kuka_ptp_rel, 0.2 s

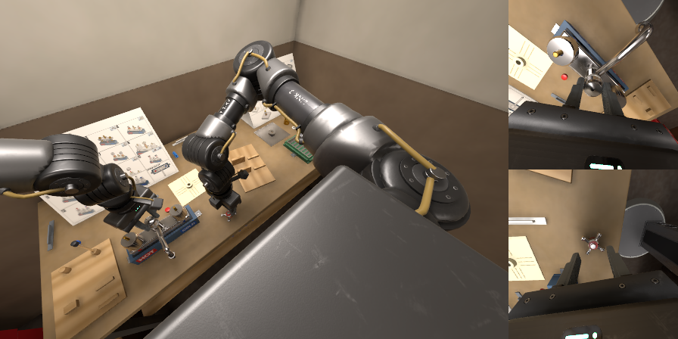R joints 95 17 -118 128 -66 -12 95, 374 -145 73, 1 0 -100, -98 -21 -1, 48. L joints 112 3 -128 109 -49 10 -137, 461 70 134, 0 0 -100, -51 86 0, 33. Torso joints 754. Base. Camera 107 -48 643, 47 -40 -79, -65 -76 0

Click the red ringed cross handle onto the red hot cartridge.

L: PTP_REL {A1 0.00, A2 0.12, A3 -0.01, A4 0.17, A5 0.09, A6 -0.26, A7 -0.14}
L: GRIP(23.0)
